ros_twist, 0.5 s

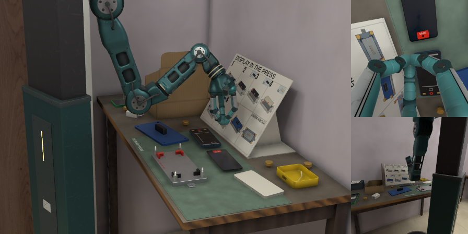R 371 -269 114, -1 -16 -99, -35 92 -15, 0, tips 0 -6 152, 7 4 152, -7 4 152. Base. Camera -915 -1381 731, 65 68 -34, 73 -68 2

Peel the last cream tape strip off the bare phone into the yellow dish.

twist: {linear: {x: -0.009, y: -0.252, z: 0.005}, angular: {x: -0.18, y: -0.07, z: -0.35}}
gripper: {position: 0.000}
thumb: {thumb_x: 0.000, thumb_y: 0.002, thumb_z: 0.000}
index: {index_x: 0.000, index_y: 0.000, index_z: -0.002}
middle: {middle_x: 0.000, middle_y: 0.002, middle_z: 0.000}
cmd_vel: {linear: {x: 0.000, y: 0.000}, angular: {z: 0.000}}
